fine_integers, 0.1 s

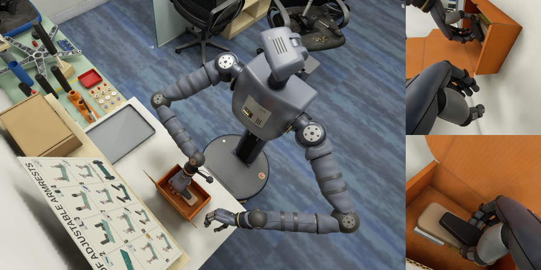R 513 -30 800, 0 0 -100, 100 2 0, 38, tips 15 17 125, 21 70 125, 4 71 125, -12 69 122, -27 67 109. L 533 196 857, 67 -1 -74, -2 100 -4, 23, tips 15 -28 124, 21 -66 125, 4 -66 126, -12 -67 122, -28 -70 110. Base. Camera 722 204 2015, -36 -28 -89, -71 70 7
51259,-3024,79979,21957,22441,-16,3828,1523,1704,12457,2081,6960,12540,365,7104,12507,-1229,6912,12181,-2728,6744,10918,53289,19564,85664,-431,24067,-336,2340,1517,-2765,12431,2107,-6599,12536,394,-6610,12560,-1228,-6723,12158,-2782,-6954,10958,0,0,0

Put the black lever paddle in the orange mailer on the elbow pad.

51259,-3034,79966,21963,22442,-22,4737,1524,1302,12459,2081,7668,12541,365,7717,12509,-1229,7674,12184,-2728,7593,10919,53274,19565,85647,-430,24069,-334,2352,1529,-2732,12438,2105,-6596,12581,371,-6583,12489,-1230,-6716,12161,-2781,-6936,10956,10,0,-3
